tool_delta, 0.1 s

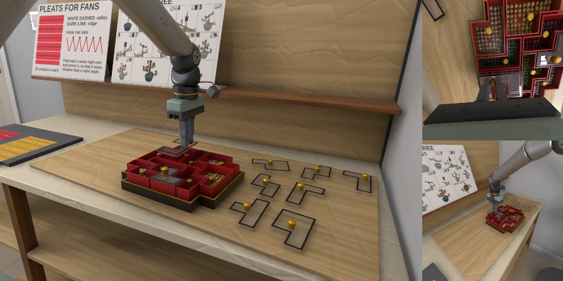R -63 256 722, 0 100 0, -49 0 -87, 13. Base. Camera 346, 0 33 94, 100 -1 0

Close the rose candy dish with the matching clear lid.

R501500504500500501487
